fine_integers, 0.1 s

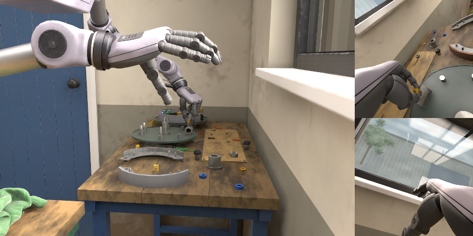R 381 -256 310, 70 26 -67, 71 -17 68, 96, tips 15 -12 123, 26 105 124, 5 106 125, -16 106 122, -40 102 103. L 330 453 90, 0 1 -100, -85 52 1, 1, tips 14 -35 124, 21 -58 125, 5 -45 63, -12 -43 55, -28 -40 51. Base. Camera 424 -825 346, -11 98 -19, 99 11 0
38083,-25577,30999,19032,17879,10792,9600,1502,-1206,12306,2592,10545,12443,500,10635,12532,-1610,10620,12174,-3972,10203,10318,33038,45297,8957,-15334,27370,167,123,1400,-3527,12363,2141,-5813,12537,500,-4487,6262,-1176,-4263,5547,-2762,-3957,5109,0,0,0

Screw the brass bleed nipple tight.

38076,-25569,30999,19035,17877,10792,9600,1499,-1201,12307,2592,10539,12445,500,10631,12533,-1610,10615,12175,-3972,10200,10320,33129,45295,8957,-9467,30008,78,0,1751,-5175,11782,2042,-4115,11834,500,-4489,6253,-1159,-4227,5554,-2741,-3965,5101,-1,3,2
